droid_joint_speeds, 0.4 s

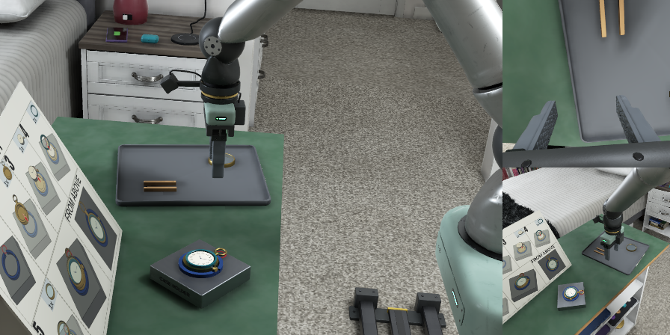R joints 20 32 0 103 0 44 -28, 522 -176 81, 0 1 -100, 14 -99 -1, 65. Torso joints 445. Base. Camera 441 1099 708, 1 -90 -45, -100 -5 6

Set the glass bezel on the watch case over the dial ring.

[0.42, 0.28, -0.04, -0.47, 0.02, 0.20, -0.42, 0.41, 0.000, 0.000, 0.000, 0.000]
